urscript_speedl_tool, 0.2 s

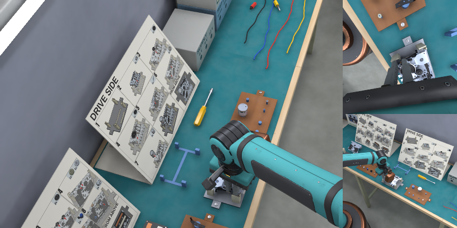R 45 1169 641, 0 100 0, -83 0 56, 11. Camera 2014, -8 79 61, 99 10 0

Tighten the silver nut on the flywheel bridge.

speedl(in_tool([-0.004, -0.015, -0.004, 0.00, 0.00, -1.98]), a=5)
rq_move(228)
